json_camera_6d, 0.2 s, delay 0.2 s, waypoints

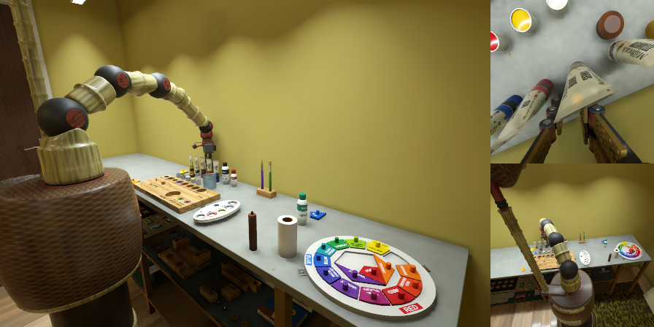R -217 49 1500, 7 97 23, -33 -19 92, 19. Base. Camera 446, -3 -97 -25
{"arm": {"position": [-0.217, 0.049, 1.500], "rotation": [-0.941, 0.136, -0.310, -0.332, -0.193, 0.923], "gripper": 0.019}, "base": [0.000, 0.000, 0.000]}

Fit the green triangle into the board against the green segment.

{"arm": {"position": [-0.217, 0.055, 1.502], "rotation": [-0.941, 0.134, -0.310, -0.331, -0.192, 0.924], "gripper": 0.000}, "base": [0.000, 0.000, 0.000]}
